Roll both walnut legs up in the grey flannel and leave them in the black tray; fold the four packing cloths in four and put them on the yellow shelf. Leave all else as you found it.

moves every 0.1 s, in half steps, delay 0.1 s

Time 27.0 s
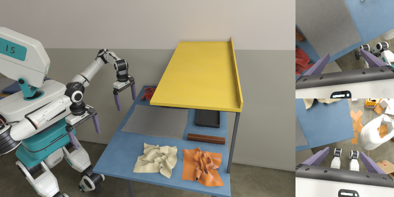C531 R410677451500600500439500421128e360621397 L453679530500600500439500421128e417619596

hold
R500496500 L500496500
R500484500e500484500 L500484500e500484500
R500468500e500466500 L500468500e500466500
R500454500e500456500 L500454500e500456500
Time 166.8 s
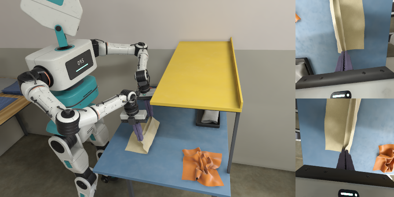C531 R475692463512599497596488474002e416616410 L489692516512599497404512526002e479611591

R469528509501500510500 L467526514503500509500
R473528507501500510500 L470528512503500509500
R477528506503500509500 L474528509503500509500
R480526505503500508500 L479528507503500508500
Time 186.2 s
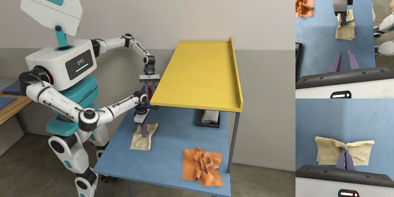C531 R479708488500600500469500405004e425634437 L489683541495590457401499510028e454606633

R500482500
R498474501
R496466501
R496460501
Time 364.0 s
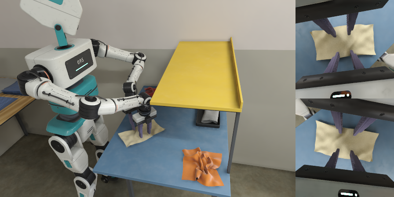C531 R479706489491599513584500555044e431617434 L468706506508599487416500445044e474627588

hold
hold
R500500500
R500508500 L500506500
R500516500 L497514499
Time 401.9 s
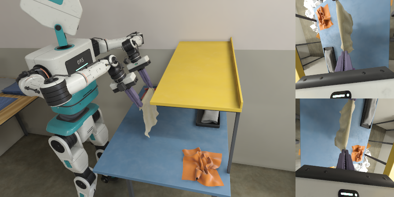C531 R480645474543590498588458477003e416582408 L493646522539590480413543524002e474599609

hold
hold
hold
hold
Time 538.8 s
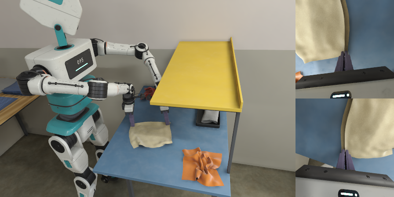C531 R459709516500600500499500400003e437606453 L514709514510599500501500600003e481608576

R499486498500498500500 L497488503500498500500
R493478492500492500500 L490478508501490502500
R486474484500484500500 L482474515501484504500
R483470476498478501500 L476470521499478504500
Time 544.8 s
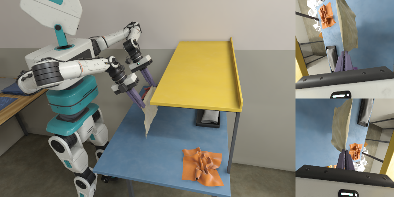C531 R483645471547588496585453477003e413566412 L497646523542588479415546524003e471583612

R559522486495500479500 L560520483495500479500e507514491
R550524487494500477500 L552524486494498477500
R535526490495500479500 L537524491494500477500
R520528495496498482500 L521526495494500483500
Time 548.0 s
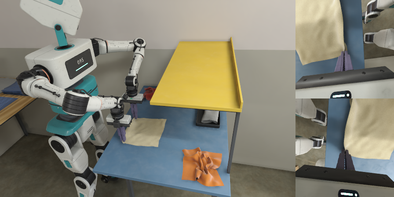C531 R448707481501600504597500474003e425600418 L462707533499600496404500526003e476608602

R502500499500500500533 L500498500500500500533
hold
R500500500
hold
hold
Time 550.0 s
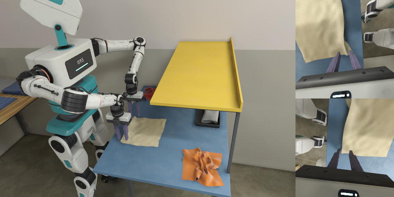C531 R448702480501600503596500473036e425598417 L463702533500600498404500526036e476606602

R521466493498500501500 L521466495503500501500
R536470487 L537470491502500499500
R552472484498500501500e505482507 L551474489
R562476483e505486509 L562476485502500499500
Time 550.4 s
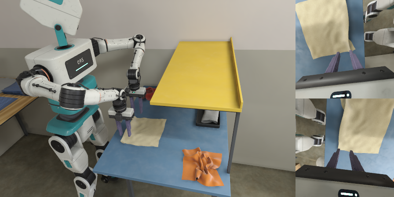C531 R454694478500600501596500473040e424593417 L469694531500600499403500526040e477601602

R566480481498500501500e508494512 L566482483
R557488482 L559486486
R544492487 L545490489
R525496493 L525496493
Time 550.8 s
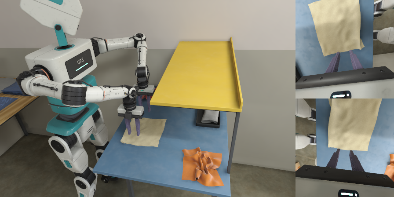C531 R467691474499600500596501473040e426592419 L482691528499600500404499526040e478599599

R509498497 L509498497
L502500499
hold
hold
R500506500 L498506501
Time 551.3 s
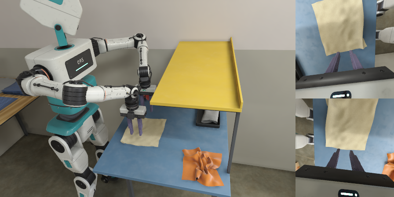C531 R469690473500600500596500473040e426592420 L484690527500600500404500526040e478599599

R496514501 L494514502
R495524504 L492524501502500499500
R493532505500498500500 L490532501502498499500e503508490
R491540503 L488538502
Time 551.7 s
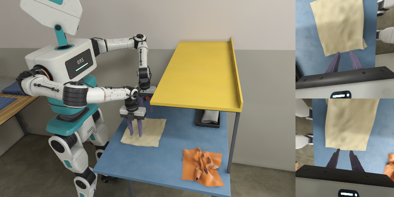C531 R469692473500600500596500473040e427594420 L484692528500600500403500526040e478600598

R489542504499498498500 L486542503
R489542504 L484542503500498500500
R491538503500498500500e503516509 L487538500
R492530503 L491532499
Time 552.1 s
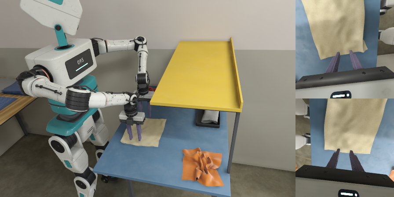C531 R467702474500600500597500475040e427599421 L480702528500600501403500525040e479604596

R494520502 L494522500
R498512501 L494512502
hold
R500502500
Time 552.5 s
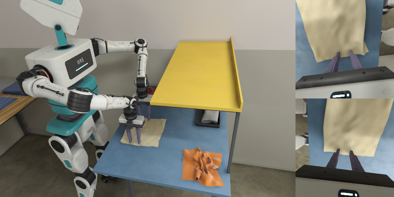C531 R465707475500600500597500475040e428601422 L479707528500600501403500524040e479607595

hold
hold
R500504500 L500504500
R500510500 L501512502
R500514500 L501516502
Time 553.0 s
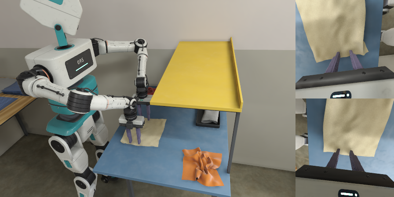C531 R465707475500600500597500475040e428601422 L479707528500600501403500524040e479607595

R500514500 L500516500
R500512500 L500514500
hold
R500510500 L500510500
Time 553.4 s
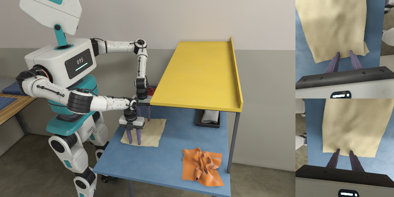C531 R465709475500600500597500475040e428603423 L479709528500600501403500524040e478608595

R500508500
L500508500
R500506500500500500495 L500508500500498500495
hold
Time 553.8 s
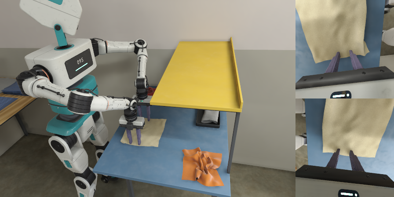C531 R465709475500600500597500475040e428603423 L479709528500600501403500524040e479608595

hold
hold
L500506500
L500508500
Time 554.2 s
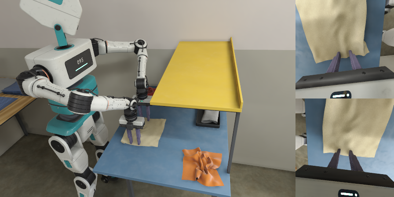C531 R466709475500600500597500475036e428603423 L479709528500600501403500524035e479608595

R500506500500500500495 L500508500500500500496
hold
R497508499 L501508502500500500497
hold
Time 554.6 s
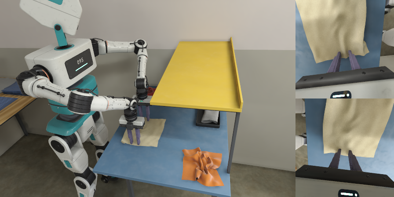C531 R466709475500600500597500475031e428603423 L479709528500600501403500524028e479608595

R499506498500500500495
L501510502500500500497
R499508498
L501508502
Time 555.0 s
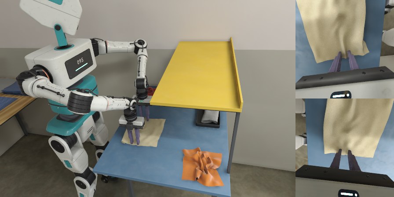C531 R465709475500600500597500475026e428603423 L479709528501600501403500524026e478608595

R499508498500500500495 L501508502500500500496
hold
L501510502500500500497
hold
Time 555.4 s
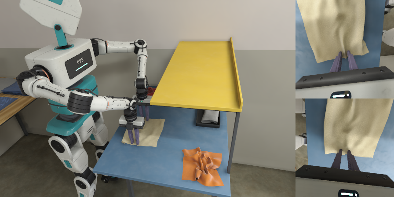C531 R465709475501600500597499476022e428603423 L479709528501600500403500524019e478608595

R499508498500500500495 L501508502500500500497
hold
R499510498498500501495 L501510502500500500495
hold
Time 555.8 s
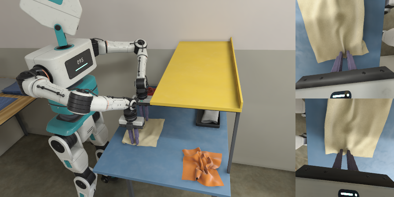C531 R465709475501600500597499476017e428603423 L479709528501600500403501524017e478608595

R499508498500500500494 L501508502501500502488
R499508498500500500494
R499508498501500502495 L503510501
hold
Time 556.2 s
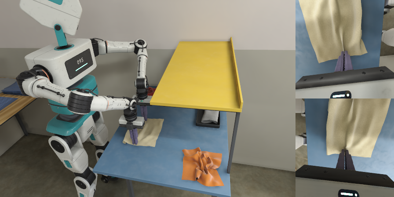C531 R465709475501600500597499476004e428603423 L478709528500600500403500524002e478608595

L503508501
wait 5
R499504498 L503504501
R499500498 L503500501
R499494498 L503494501
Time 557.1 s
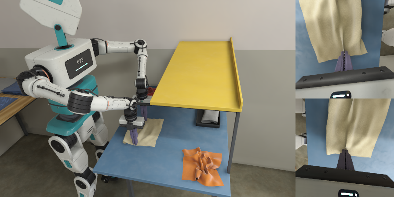C531 R465709475500600500597500476002e428603423 L478709528500600500403500524002e478608595

R498486501 L502486499
R498476501500502500500 L500476500
R498470501 L500470500500502500500
R496468501500502500500 L502468499
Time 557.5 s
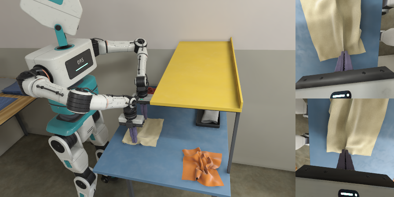C531 R465705475500600500597500475002e428601422 L479705528500600500403500525002e478607596

R496468501 L502466499500502500500
R496472501500502500500 L502472499
R496480501501502502500 L502480499
R498490501 L500490500
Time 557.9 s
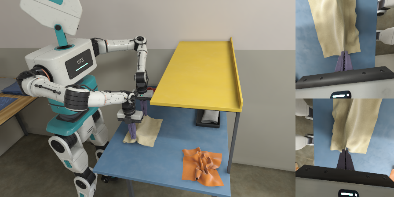C531 R464699475500600500597499474002e427597420 L479699528500600500403500526002e478603598

hold
R500500500
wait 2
R500490500500502500500 L499490498500504500500
R496478501500504500500 L500478500500506500500
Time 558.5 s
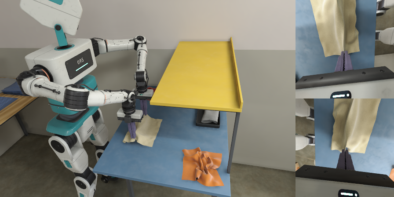C531 R464697475500600500596500473002e427596420 L479697528500600500403500526002e478603598

R492466503500508500500e497472497 L502466499500508500500
R489458506500510500500 L504460499500510500500
R486454507500510500500 L504454499500512500500e498472507
R482452508500512500500 L506450498501512502500e499468504
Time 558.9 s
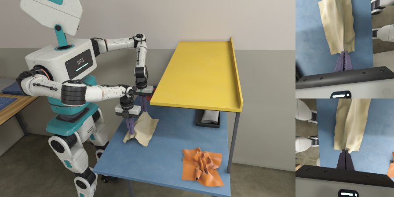C531 R463689476500600500595500468002e426591419 L480690528501600500405501533002e478600599

R479452512501518502500 L506452498501518502500
R476454515501524504500 L508454497501524502500
R472454518501528504500 L509454497501528504500
R469456519501528504500 L511456496501528504500
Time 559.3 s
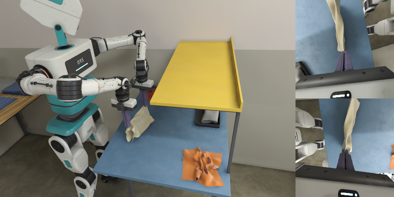C531 R458680479500600501590501456002e424585417 L481680528500600500410500544002e478594600

R467460522501526504500 L511460496503526503500
R469466521501522504500 L513466495503522501500
R476476517501518502500 L511476494501518502500
R483484512501512502500 L508484497500512500500
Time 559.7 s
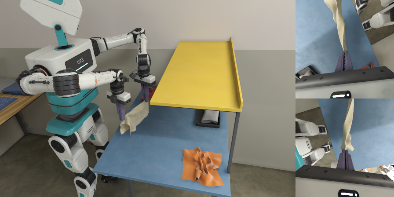C531 R451671483498600502579503438002e423580417 L484671526497600502422497562002e478590599

R490492508 L504492499500506500500
hold
hold
hold
